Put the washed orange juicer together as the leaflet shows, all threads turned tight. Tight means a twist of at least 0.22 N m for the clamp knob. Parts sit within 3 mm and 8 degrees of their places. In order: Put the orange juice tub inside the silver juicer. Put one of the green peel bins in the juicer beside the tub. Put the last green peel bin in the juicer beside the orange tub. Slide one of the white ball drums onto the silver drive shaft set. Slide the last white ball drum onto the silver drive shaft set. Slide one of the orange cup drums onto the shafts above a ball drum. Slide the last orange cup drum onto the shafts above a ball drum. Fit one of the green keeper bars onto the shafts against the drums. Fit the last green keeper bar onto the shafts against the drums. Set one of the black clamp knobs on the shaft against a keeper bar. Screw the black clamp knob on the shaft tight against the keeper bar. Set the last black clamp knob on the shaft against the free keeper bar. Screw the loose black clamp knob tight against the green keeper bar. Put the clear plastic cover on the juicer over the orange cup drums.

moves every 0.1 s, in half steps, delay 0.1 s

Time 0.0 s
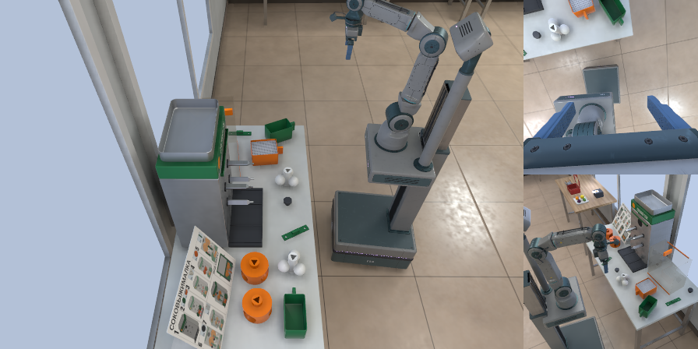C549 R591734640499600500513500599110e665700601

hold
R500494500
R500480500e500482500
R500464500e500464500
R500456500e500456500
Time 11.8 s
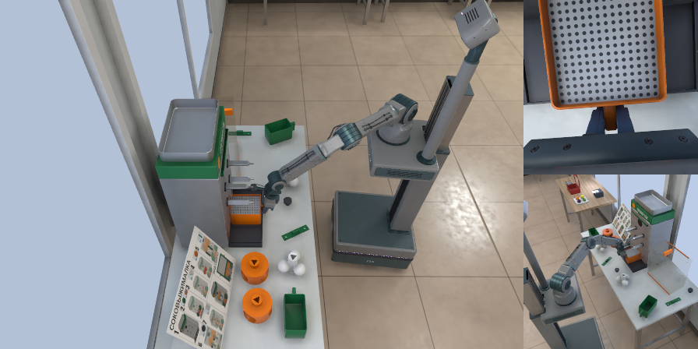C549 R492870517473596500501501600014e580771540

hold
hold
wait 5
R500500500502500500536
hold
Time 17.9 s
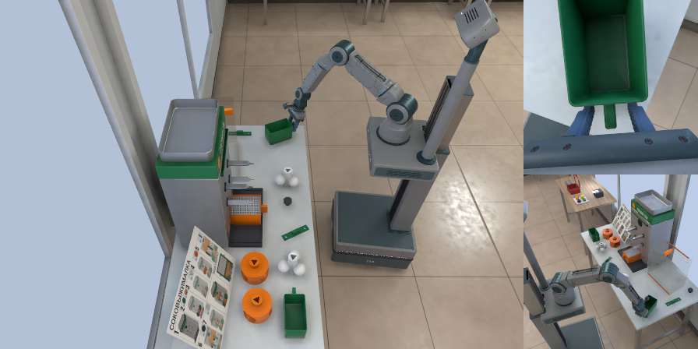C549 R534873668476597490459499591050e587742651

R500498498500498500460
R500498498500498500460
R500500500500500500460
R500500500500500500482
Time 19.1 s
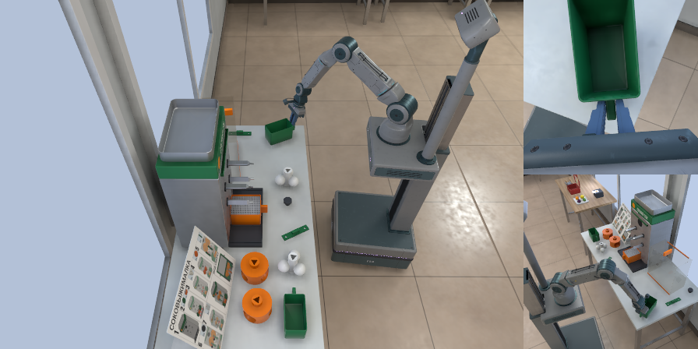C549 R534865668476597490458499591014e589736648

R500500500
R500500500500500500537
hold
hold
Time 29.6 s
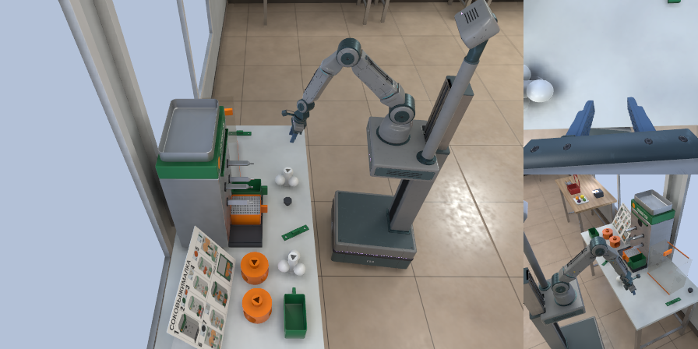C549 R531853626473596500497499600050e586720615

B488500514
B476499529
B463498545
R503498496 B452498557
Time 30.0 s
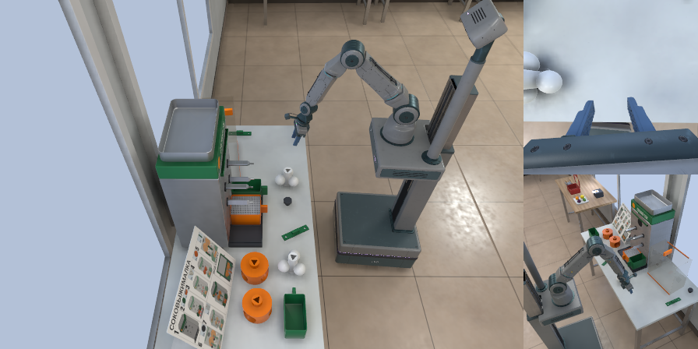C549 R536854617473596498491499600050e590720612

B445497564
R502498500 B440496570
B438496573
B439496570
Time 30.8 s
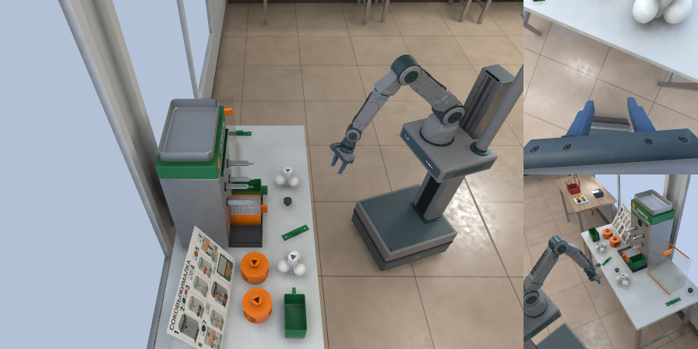C549 R586853566476596488454499589050e638720582

R497502503 B483499520
B496499507
R495502502 B507499504
B515499513
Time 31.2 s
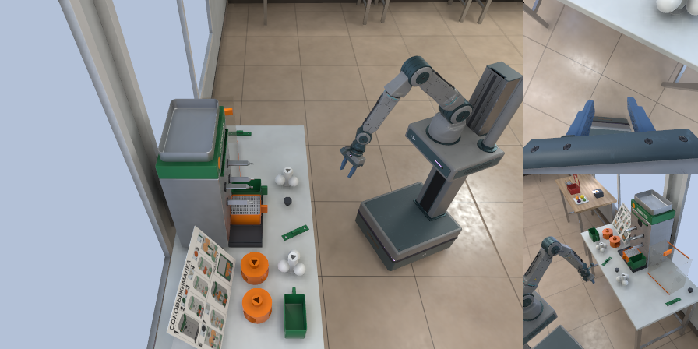C549 R594853562476596487449499586050e647720579

B523500526
R501500496 B530501539
B538501546
B545502550
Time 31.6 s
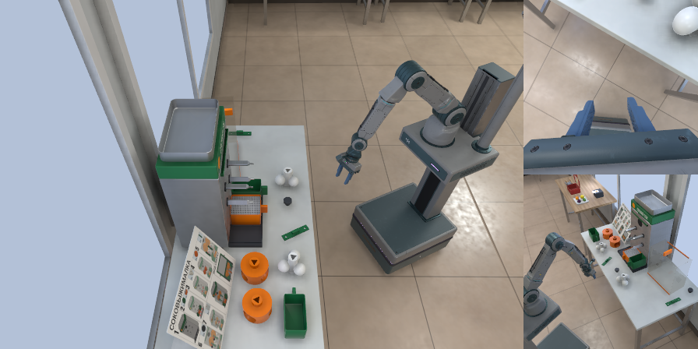C549 R587853547477596485443499582050e640720571

B551502556
B556503563
R501500498 B561504568
B565505572
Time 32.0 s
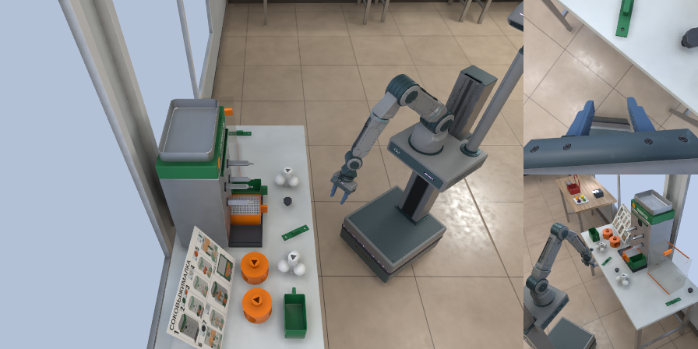C549 R577853515480596482430499572050e627720549

B568505573
R501500498 B570506573
B571506575
B571506574
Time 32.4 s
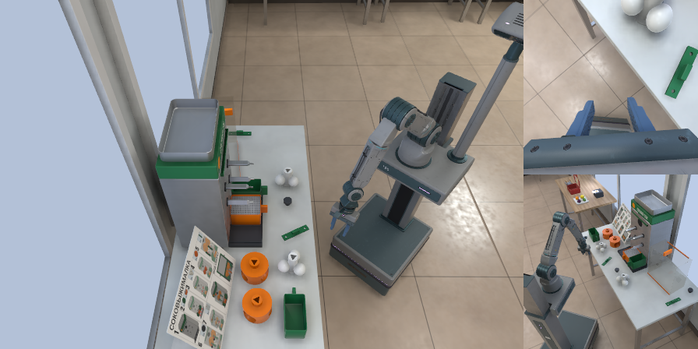C549 R574853470485596478416499555050e615720514

B570506570
B567505568
B564505564
B561505560
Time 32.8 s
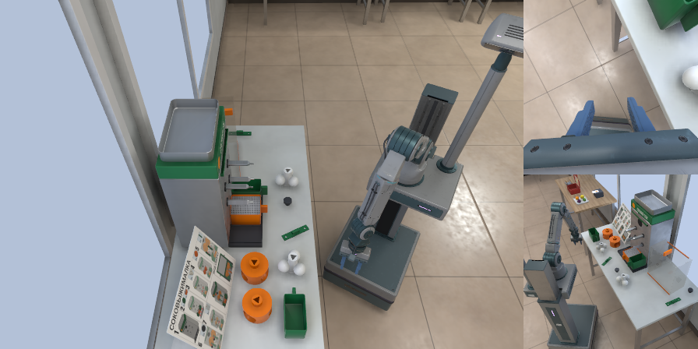C549 R580853425490596475406499535050e610720477

B556504556
R500500500 B550504549
B543503542
R499498503 B537503535
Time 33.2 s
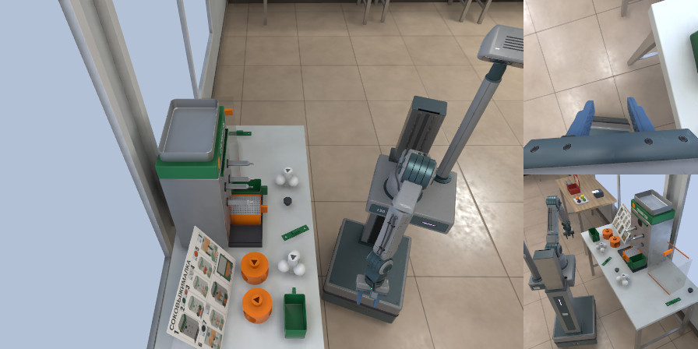C549 R591853392494596474402499518050e613720447

B529502526
B521502518
R499500503 B513501509
B505501504
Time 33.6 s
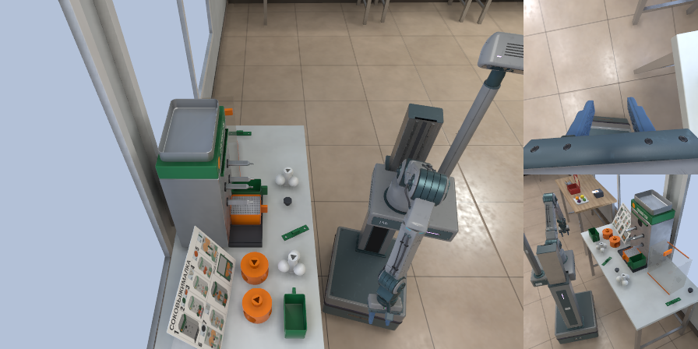C549 R598853377496596474401499510050e616720431

hold
hold
hold
hold
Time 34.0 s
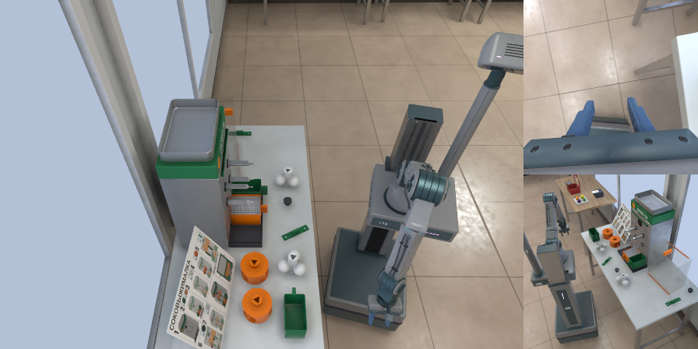C549 R598853376496596473401499511050e615720429

hold
hold
hold
hold
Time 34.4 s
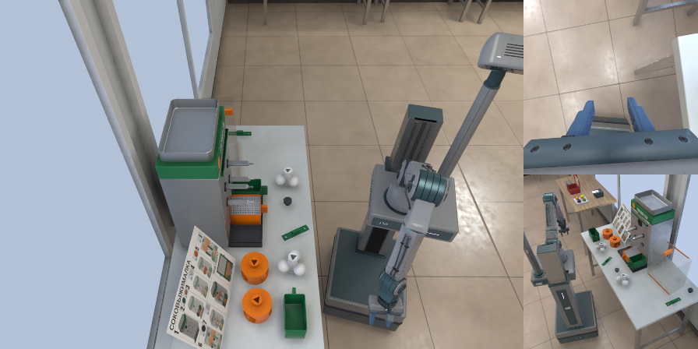C549 R598853376497596473401499510050e616720429

hold
B500500500 E492499
E470497
E439493
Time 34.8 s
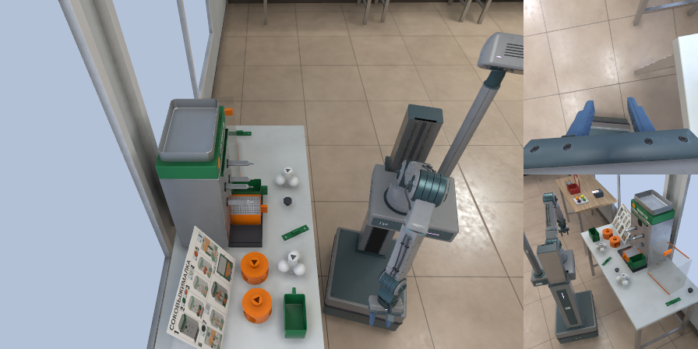C549 R598853376497596473401499510050e616720429

E406490
E380487
E367486
E369486
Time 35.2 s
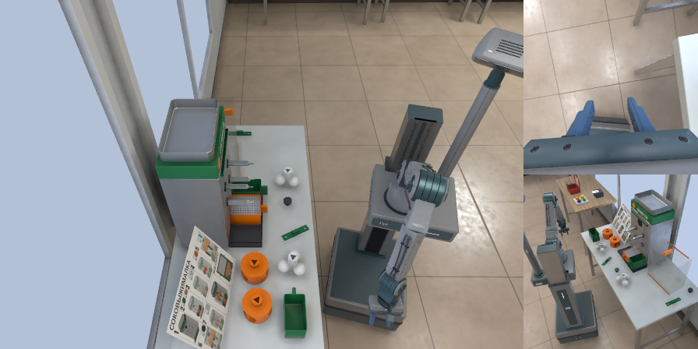C549 R598853376497596473401499510050e616720429

E386488
E415491
hold
hold
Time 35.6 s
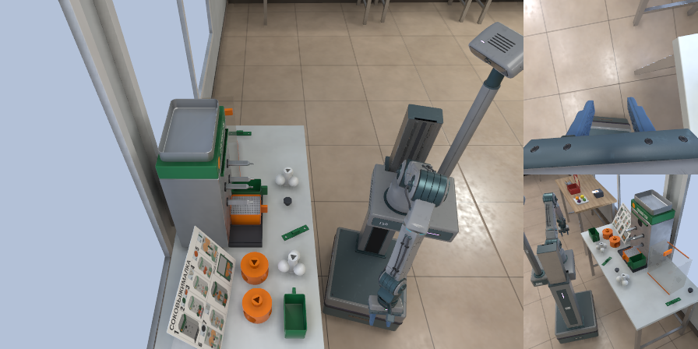C549 R598853376497596473401499510050e616720429

hold
hold
hold
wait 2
R475498512
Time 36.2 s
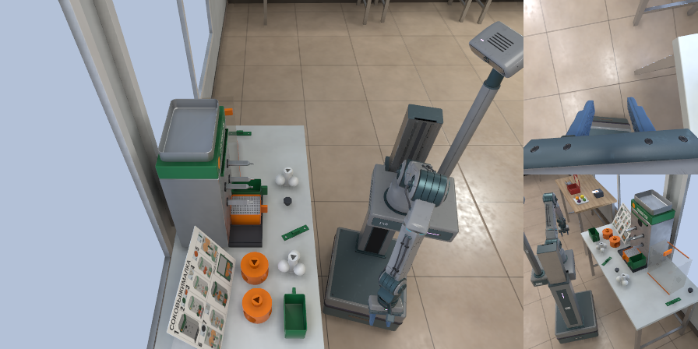C549 R598853376497596473401499510050e616720429

R447496526503498499500
R419492538
R405492541502498501500
R401492546
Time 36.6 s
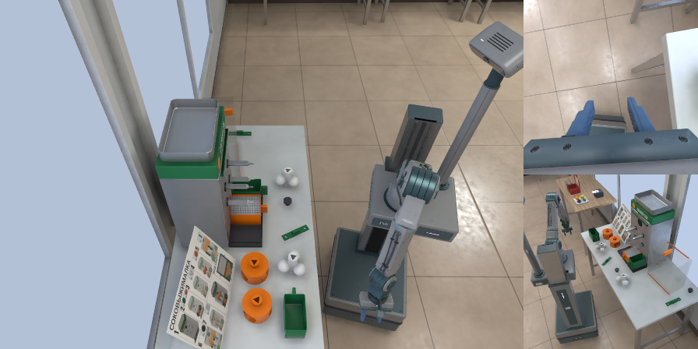C549 R588853381497597474400499509050e608719433

R401492548502498501500
R398492549
R398494549501498498500
R401496548500496500500
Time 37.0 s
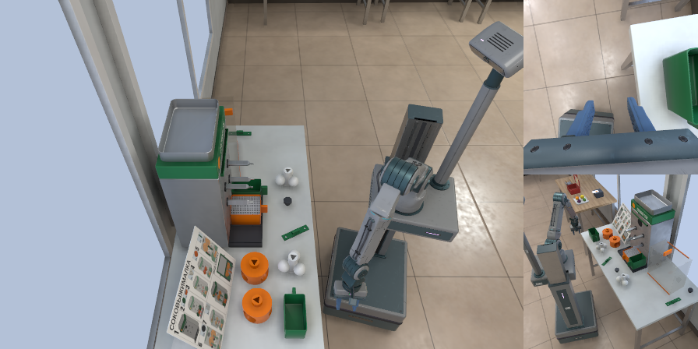C549 R566851392497597476400499508050e595719442

R400496550e452512536
R400500550
R401506548498498499500
R401512546
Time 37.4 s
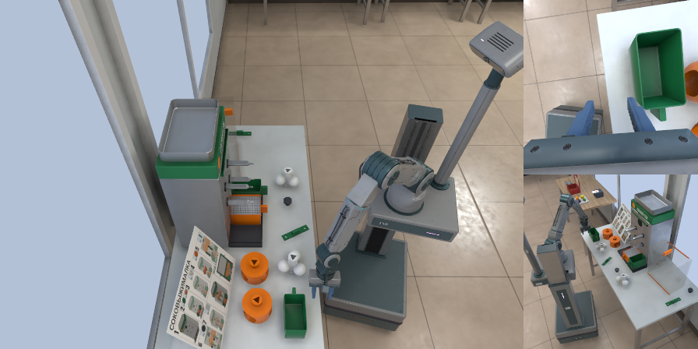C549 R544850403497597476400499506050e584722451

R403512547498498499500
R424514537497498501500
R447514526
R473510512
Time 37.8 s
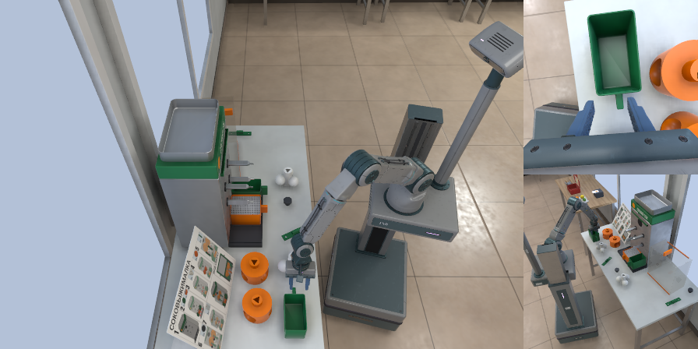C549 R524853412498597474400499504050e572729459

hold
hold
hold
R504526499500498500500
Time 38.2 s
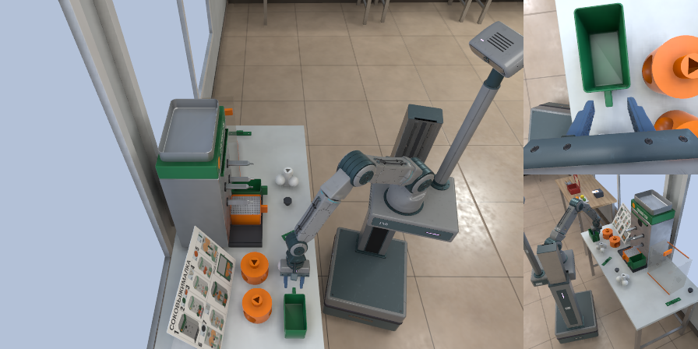C549 R521854414498597474400499504050e570731460

R509554499500496500500
R508564496
R502556494
R502546494
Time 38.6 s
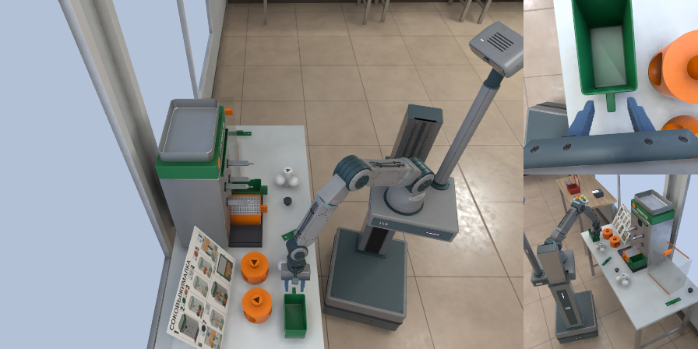C549 R522863413498597474400499502050e567737459

R500538494
R499528496
R501518496
R501508498
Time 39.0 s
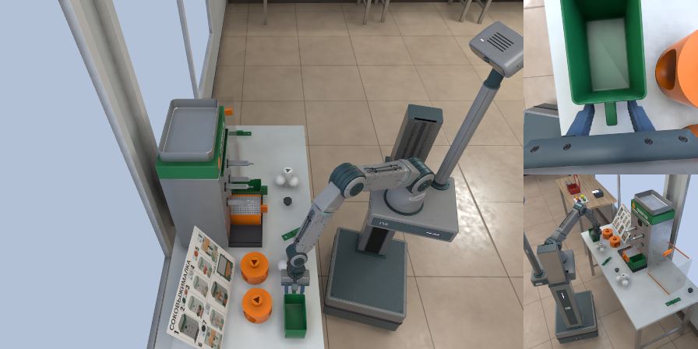C549 R522872412498597474400499502050e564744458

hold
hold
R500500500500500500460
R500500500500500500460
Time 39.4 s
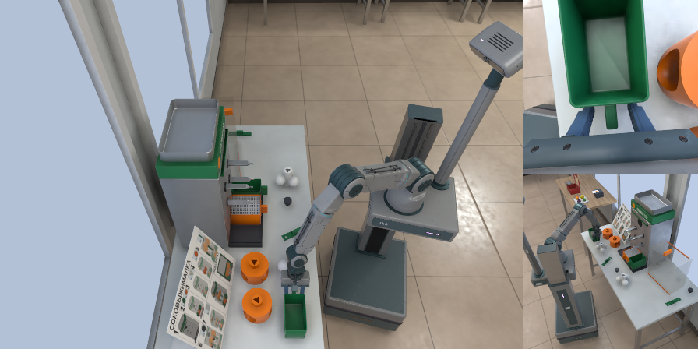C549 R522873412498597474400499502050e563745457

R500500500500500500460
R500498500500500500485
hold
hold
R500492500
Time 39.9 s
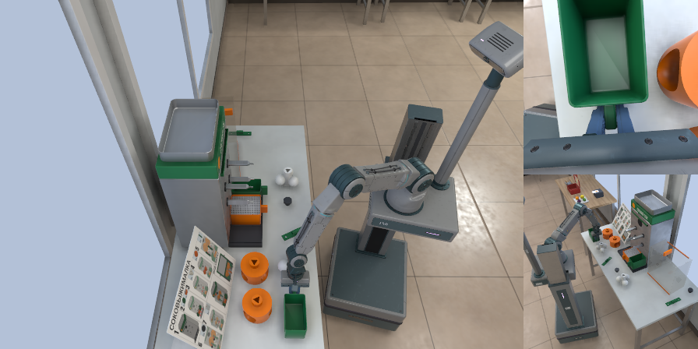C549 R522873412498597474400499502014e563745457

R500478500
R500466500
R502464501
R502472501
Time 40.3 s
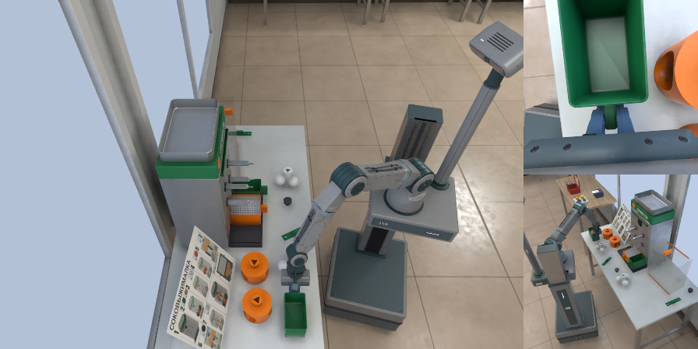C549 R522869412498597474400499502014e565742458

R500486500
hold
hold
hold
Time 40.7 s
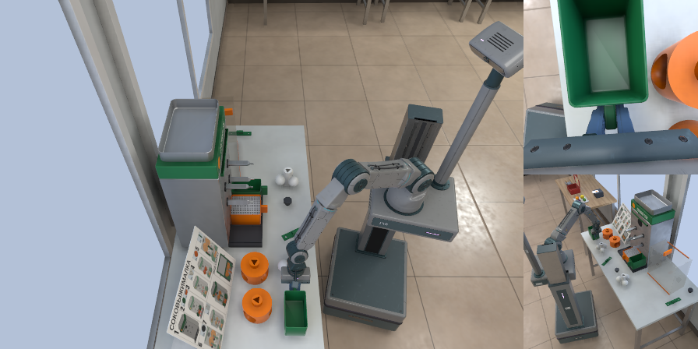C549 R522865412498597474400499502014e566739458

R501480509497508501500
R502462520496518501500e516462516
R498446535494528500500
R496440549494534500500
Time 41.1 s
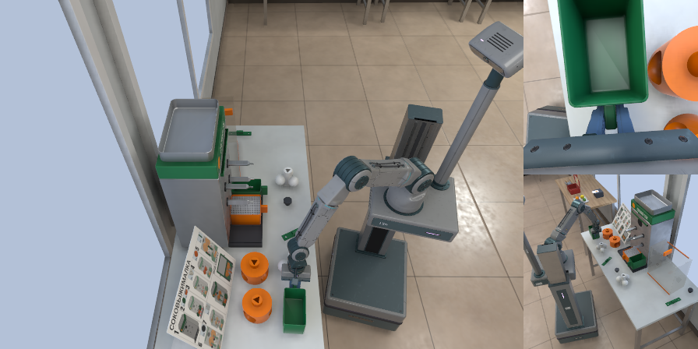C549 R522861414496596473400499509014e568735460

R490440558494538500500
R490446560496536501500
R483454560496536501500
R478464562496538499500
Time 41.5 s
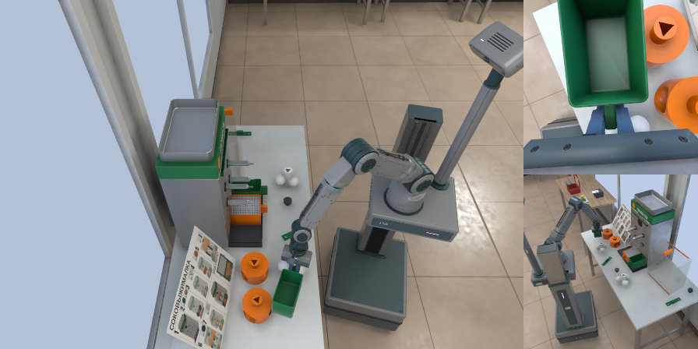C549 R521849426488595471406499535014e573723468

R473472565498538499500
R473480567498536499500
R471486566497536501500
R468490567499538502500
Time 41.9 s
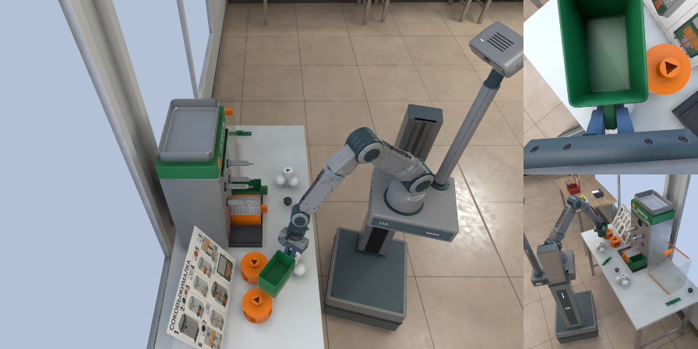C549 R516843440481595474420501560014e576718474

R469492565500538500500
R471496564500536500500
R470500568500536500500
R470504568500536500500
